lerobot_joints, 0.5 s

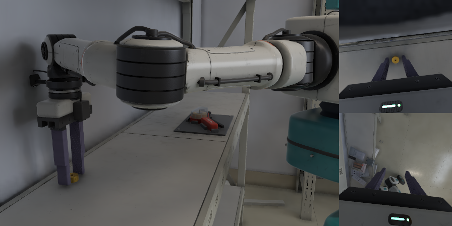R joints -1 108 10 117 -70 89 -103, 344 -409 97, 0 0 -100, -75 -66 0, 71. L joints 86 99 -82 98 -89 93 -139, 319 574 16, 0 0 -100, 66 -75 0, 46. Torso joints 216. Base. Camera -338 762 303, 81 -54 -23, -56 -83 0
{"right_j1.pos": -0.8, "right_j2.pos": 108.1, "right_j3.pos": 9.5, "right_j4.pos": 117.0, "right_j5.pos": -70.2, "right_j6.pos": 89.3, "right_j7.pos": -102.6, "right_grip.pos": 56, "left_j1.pos": 85.6, "left_j2.pos": 99.1, "left_j3.pos": -82.5, "left_j4.pos": 98.3, "left_j5.pos": -88.8, "left_j6.pos": 93.3, "left_j7.pos": -139.3, "left_grip.pos": 36, "t1.pos": 216.0, "forward.pos": 0.0, "left.pos": 0.0, "turn_left.pos": 0.0}

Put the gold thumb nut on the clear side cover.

{"right_j1.pos": -0.8, "right_j2.pos": 108.1, "right_j3.pos": 9.5, "right_j4.pos": 117.0, "right_j5.pos": -70.2, "right_j6.pos": 89.3, "right_j7.pos": -102.6, "right_grip.pos": 56, "left_j1.pos": 85.6, "left_j2.pos": 99.2, "left_j3.pos": -82.5, "left_j4.pos": 98.4, "left_j5.pos": -88.8, "left_j6.pos": 93.2, "left_j7.pos": -139.3, "left_grip.pos": 6, "t1.pos": 216.0, "forward.pos": 0.0, "left.pos": 0.0, "turn_left.pos": 0.0}
